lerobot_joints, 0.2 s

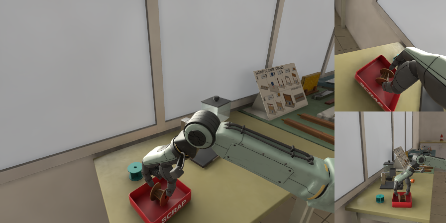R joints -38 10 96 -4 -69 7, 525 359 826, 0 1 -100, 85 53 1, 30, tips 19 22 149, 20 90 150, 8 52 90, -14 48 79. Torso joints 677. Base. Camera 140 484 1260, 84 -36 -41, -41 -91 -5
{"j1.pos": -38.3, "j2.pos": 9.9, "j3.pos": 96.0, "j4.pos": -4.0, "j5.pos": -68.8, "j6.pos": 6.8, "grip.pos": 26, "thumb_x.pos": 19.4, "thumb_y.pos": 22.4, "thumb_z.pos": 148.7, "index_x.pos": 19.9, "index_y.pos": 90.1, "index_z.pos": 150.0, "middle_x.pos": 7.7, "middle_y.pos": 52.5, "middle_z.pos": 89.5, "ring_x.pos": -13.7, "ring_y.pos": 48.0, "ring_z.pos": 79.5, "t1.pos": 676.9, "forward.pos": 0.0, "left.pos": 0.0, "turn_left.pos": 0.0}

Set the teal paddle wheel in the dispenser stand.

{"j1.pos": -38.1, "j2.pos": 10.0, "j3.pos": 100.2, "j4.pos": -3.2, "j5.pos": -71.4, "j6.pos": 3.0, "grip.pos": 21, "thumb_x.pos": 19.4, "thumb_y.pos": 28.3, "thumb_z.pos": 147.8, "index_x.pos": 19.9, "index_y.pos": 85.1, "index_z.pos": 149.0, "middle_x.pos": 7.7, "middle_y.pos": 52.5, "middle_z.pos": 88.5, "ring_x.pos": -13.7, "ring_y.pos": 49.0, "ring_z.pos": 78.5, "t1.pos": 676.9, "forward.pos": -0.1, "left.pos": 0.0, "turn_left.pos": 0.0}
